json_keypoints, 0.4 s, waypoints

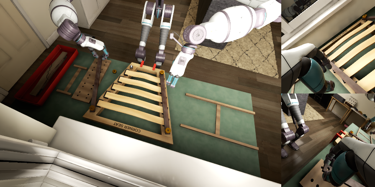R 550 -303 81, -4 -1 -100, -22 98 -1, 20, tips 22 37 153, 33 78 154, 8 78 154. L 683 188 155, 0 0 -100, -99 15 0, 36, tips 21 -29 153, 34 -86 154, 9 -86 154. Base. Camera 1154 87 789, -47 -7 -88, -21 98 3
{"right": {"points": [554.5, -301.6, 200.6, 554.4, -322.9, 80.8, 545.7, -283.8, 80.6], "thumb": [21.5, 37.3, 152.7], "index": [33.1, 77.7, 154.4], "middle": [8.4, 78.0, 154.4]}, "left": {"points": [682.1, 187.7, 274.6, 654.9, 191.8, 154.5, 710.3, 183.5, 154.8], "thumb": [21.1, -29.5, 153.0], "index": [33.5, -85.8, 154.3], "middle": [9.1, -86.0, 154.1]}, "base": [0.0, 0.0, 0.000]}

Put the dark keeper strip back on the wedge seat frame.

{"right": {"points": [555.8, -138.0, 205.3, 546.5, -149.6, 85.5, 552.1, -124.4, 85.4], "thumb": [24.7, 62.7, 144.4], "index": [31.4, 65.0, 150.4], "middle": [8.1, 65.4, 149.0]}, "left": {"points": [682.1, 187.8, 274.6, 654.6, 191.9, 154.5, 710.6, 183.5, 154.8], "thumb": [21.2, -29.7, 153.0], "index": [33.6, -85.7, 154.3], "middle": [9.2, -86.8, 154.3]}, "base": [0.0, -0.1, 0.000]}
